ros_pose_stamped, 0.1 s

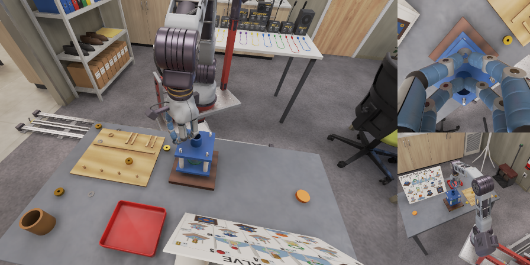R 727 -278 1022, 0 -1 -100, -98 -19 0, 5, tips 18 -8 147, 18 13 148, -18 6 145, -18 -6 145. Base. Camera 1062 -397 1422, -60 31 -73, 43 90 4
pose: {position: {x: 0.7266, y: -0.2776, z: 1.0220}, orientation: {x: 0.770, y: -0.638, z: 0.003, w: 0.002}}
gripper: {position: 0.0051}
thumb: {thumb_x: 0.0179, thumb_y: -0.0076, thumb_z: 0.1470}
index: {index_x: 0.0184, index_y: 0.0135, index_z: 0.1476}
middle: {middle_x: -0.0184, middle_y: 0.0059, middle_z: 0.1453}
ring: {ring_x: -0.0184, ring_y: -0.0055, ring_z: 0.1453}
base: {forward: 0.0000, left: 0.0000, turn_left: 0.000}

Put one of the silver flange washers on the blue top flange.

pose: {position: {x: 0.7179, y: -0.2081, z: 1.0353}, orientation: {x: 0.770, y: -0.638, z: 0.000, w: 0.001}}
gripper: {position: 0.0000}
thumb: {thumb_x: 0.0182, thumb_y: 0.0036, thumb_z: 0.1420}
index: {index_x: 0.0184, index_y: -0.0039, index_z: 0.1403}
middle: {middle_x: -0.0184, middle_y: -0.0049, middle_z: 0.1403}
ring: {ring_x: -0.0184, ring_y: 0.0052, ring_z: 0.1403}
base: {forward: -0.0001, left: -0.0001, turn_left: 0.000}
